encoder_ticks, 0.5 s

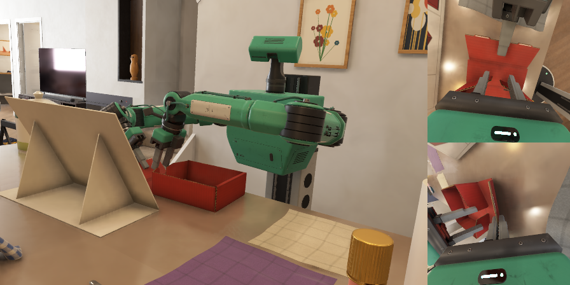R joints 78 46 -72 98 -62 74 -146, 577 -120 967, -16 67 -72, 18 -70 -69, 3. L joints 99 20 -90 98 98 -74 2, 559 -54 987, 7 -30 -95, -97 -23 0, 44. Torso joints 552. Base. Camera 1220 814 1286, -70 -68 -20, -70 71 6
2938,2572,1224,3161,1347,2888,385,3,3174,2274,1027,3168,3163,1203,2075,44,552,0,0,2048

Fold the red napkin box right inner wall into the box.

2938,2572,1224,3161,1346,2889,385,4,3170,2276,1025,3170,3159,1206,2075,44,552,0,0,2048
